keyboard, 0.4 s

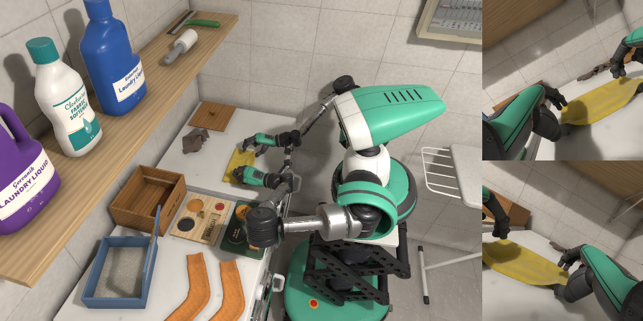R 39 1017 1089, -62 79 -4, -77 -59 23, 33, tips 16 24 124, 24 72 125, 6 72 125, -10 40 66, -21 39 60. L 3 1016 930, -49 79 37, 78 59 -22, 34, tips 15 -23 124, 24 -72 125, 6 -72 126, -10 -40 66, -22 -39 59. Base. Camera 1043, 0 70 71, 100 0 0

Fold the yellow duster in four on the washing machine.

R> d4 r5 q3 l1 z12 thumb 0 -2 0 L> d3 r6 s2 z6 thumb 0 1 0
